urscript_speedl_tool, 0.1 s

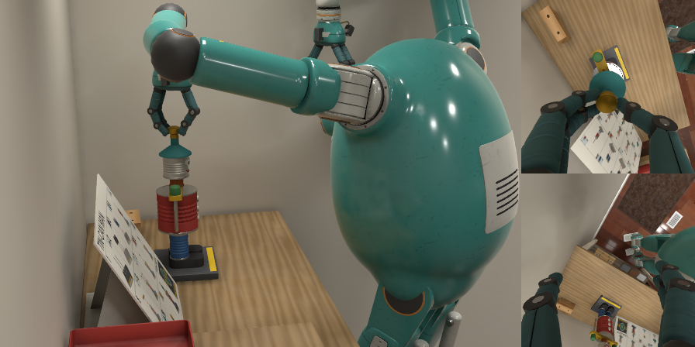R 164 365 2140, 1 100 1, 70 0 -72, 126, tips 0 -75 146, 12 74 147, -12 74 147. L -195 417 1851, 0 100 1, 94 1 -35, 20, tips 0 19 144, 12 -19 146, -12 -17 146. Base. Camera 745, 0 27 96, 100 2 0

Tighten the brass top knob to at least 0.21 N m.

speedl(in_tool([0.000, 0.000, 0.000, 0.00, 0.00, 0.00]), a=5) # right
rq_move(0) # right
set_thumb([0.000, 0.000, 0.000]) # right
set_index([0.000, 0.000, 0.000]) # right
set_middle([0.000, 0.000, 0.000]) # right
speedl(in_tool([0.008, 0.002, 0.000, -0.03, 0.00, 0.43]), a=5) # left
rq_move(245) # left
set_thumb([0.000, 0.000, 0.000]) # left
set_index([0.000, 0.000, 0.000]) # left
set_middle([0.000, 0.000, 0.000]) # left
set_base([0.000, 0.000, 0.00])
